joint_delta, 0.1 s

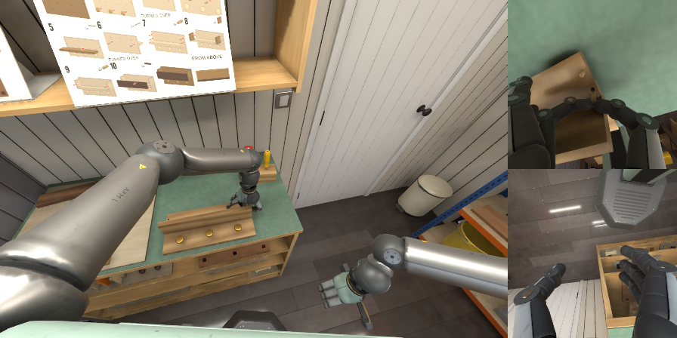R joints 43 66 -89 128 -63 -39 40, 261 -281 900, -1 0 -100, -20 98 1, 83, tips 0 -51 145, 23 50 147, 0 49 147, -23 50 147. L joints 80 2 -118 59 -62 4 -135, 571 45 906, -1 4 -100, -27 -96 -3, 2, tips 0 12 129, 23 -90 138, 0 -7 130, -23 -90 138. Torso joints 918. Base. Head 2 47. Camera 135 1 1644, 68 3 -73, 4 -100 0

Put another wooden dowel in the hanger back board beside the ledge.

R500500500500500500500501t500500500i500500500m500500500r500500500 L491470488420480568458498t500497498i500501501m500504498r500500500 B500500500 E499500
